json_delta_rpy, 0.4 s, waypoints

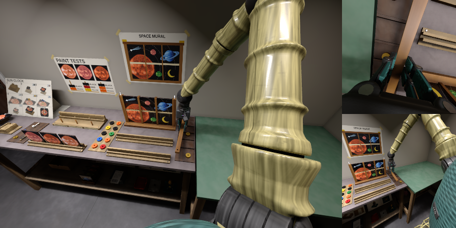R 579 -509 69, 1 0 -100, 77 64 0, 23. Base. Head -38 37. Camera 118 -55 661, 63 -49 -60, -62 -79 0

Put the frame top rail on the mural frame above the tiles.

{"arm": {"position": {"x": 20.5, "y": 64.9, "z": 125.6}, "rotation": {"roll": -0.3, "pitch": 0.2, "yaw": -27.0}, "grip": 0.00}, "base": {"forward": 0.1, "left": 0.0, "turn_left": 0.0}}
